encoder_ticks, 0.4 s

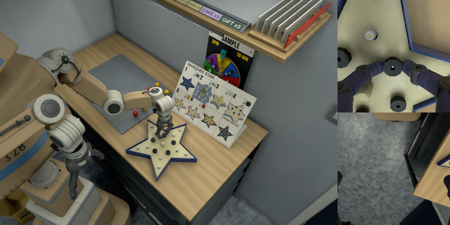R joints 128 -8 -99 79 -84 40 86, 347 -20 403, 0 0 -100, 0 100 0, 126, tips 0 -74 146, 0 74 147. L joints 29 11 40 64 -71 -101 -83, 396 444 45, 0 0 -100, 41 91 0, 19, tips 0 17 145, 0 -19 146. Torso joints 666. Base. Camera 718 -253 1158, -25 58 -77, 91 41 1
3508,1957,921,2942,1093,2501,3022,126,0,-74,146,0,74,147,2382,2174,2498,2779,1236,899,1106,19,0,17,145,0,-19,146,666,0,0,2048

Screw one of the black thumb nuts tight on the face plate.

3508,1959,923,2945,1093,2500,3023,126,0,-74,146,0,74,147,2374,2135,2522,2851,1334,853,1253,26,0,21,145,0,-20,146,666,0,0,2048
